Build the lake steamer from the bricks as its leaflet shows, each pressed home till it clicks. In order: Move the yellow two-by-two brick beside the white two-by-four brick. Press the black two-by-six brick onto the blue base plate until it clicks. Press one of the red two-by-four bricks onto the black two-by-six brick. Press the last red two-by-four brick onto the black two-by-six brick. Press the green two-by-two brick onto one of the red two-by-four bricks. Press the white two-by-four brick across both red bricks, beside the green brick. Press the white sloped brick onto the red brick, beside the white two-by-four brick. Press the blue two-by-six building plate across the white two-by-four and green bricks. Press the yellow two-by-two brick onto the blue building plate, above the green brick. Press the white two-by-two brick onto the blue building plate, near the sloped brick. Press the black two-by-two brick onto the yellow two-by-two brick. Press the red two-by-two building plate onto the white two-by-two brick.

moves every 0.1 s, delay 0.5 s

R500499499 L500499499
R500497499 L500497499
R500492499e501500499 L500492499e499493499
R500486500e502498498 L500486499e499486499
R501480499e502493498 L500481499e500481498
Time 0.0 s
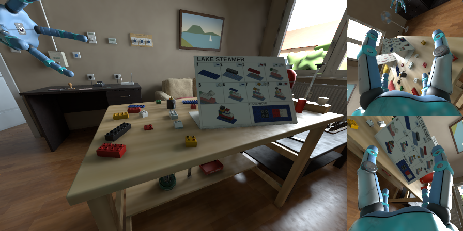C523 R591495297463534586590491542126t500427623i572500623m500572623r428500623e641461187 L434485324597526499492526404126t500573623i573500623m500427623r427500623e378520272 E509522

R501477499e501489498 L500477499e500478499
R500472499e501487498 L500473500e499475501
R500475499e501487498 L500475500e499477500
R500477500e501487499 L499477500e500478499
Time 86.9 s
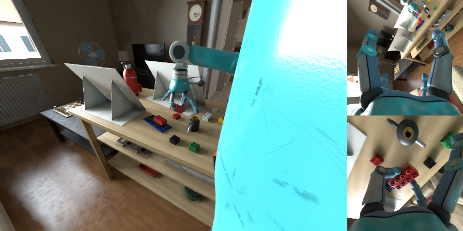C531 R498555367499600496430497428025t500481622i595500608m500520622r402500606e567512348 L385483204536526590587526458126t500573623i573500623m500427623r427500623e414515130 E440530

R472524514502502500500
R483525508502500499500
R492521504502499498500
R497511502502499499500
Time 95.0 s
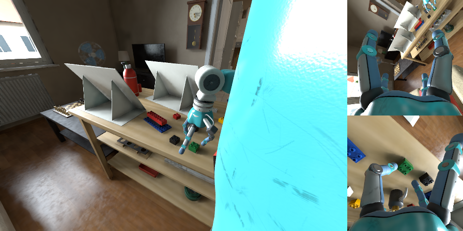C531 R517572331493600500420494560047t500470623i595500610m500530623r404500608e593520323 L385483204536526590587526458126t500573623i573500623m500427623r427500623e414515130 E440530

hold
Rt500505500i501500499m500495500
Rt500512500m500488500
Rt500512500m500488500
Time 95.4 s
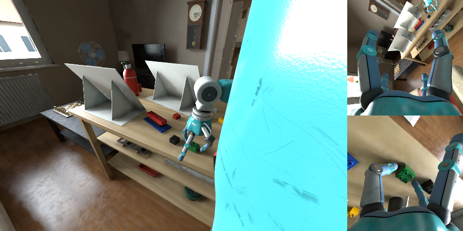C531 R517578331493600500421494561047t500470623i595500610m500530623r404500608e593522322 L385483204536526590587526458126t500573623i573500623m500427623r427500623e414515130 E440530

Rt500505499m500495499
Rt500508497i501500499m500488495r502500502
Rt500517491i499500501m500475486r505500504
Rt500525484i496500503m500465476
Rt500526483i494500504m500465475r505500504
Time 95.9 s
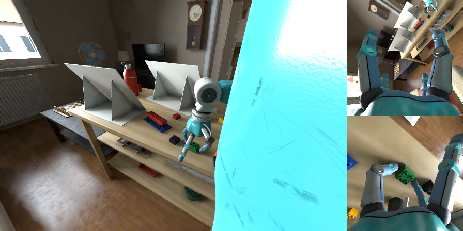C531 R517578331493600500421494561039t500474623i594500610m500527623r404500608e593522322 L385483204536526590587526458126t500573623i573500623m500427623r427500623e414515130 E440530

Rt500526483i494500505m500465475r505500504
Rt500525484i494500504r505500504
Ri494500504r506500504
Ri494500504r506500504
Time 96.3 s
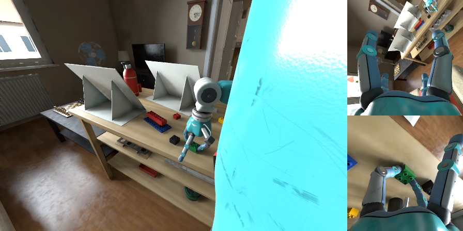C531 R517578331493600500421494561026t500480623i594500611m500520623r405500610e593522322 L385483204536526590587526458126t500573623i573500623m500427623r427500623e414515130 E440530

Ri495500503r506500504
R501497500i496500502r506500503
R500488500
R500476500e500497504
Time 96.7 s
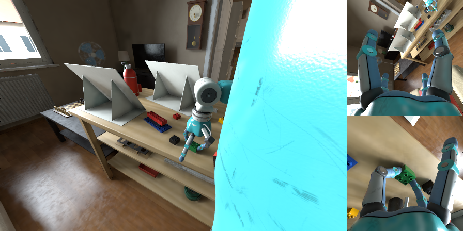C531 R517578331493600500421494561025t500482622i587500616m500520622r412500615e593522322 L385483204536526590587526458126t500573623i573500623m500427623r427500623e414515130 E440530

R499464500500499500500i497500501r504500502
R497456501500497500500
R490453505500487500500i496500502r504500502
R482456511500477500500e481469543
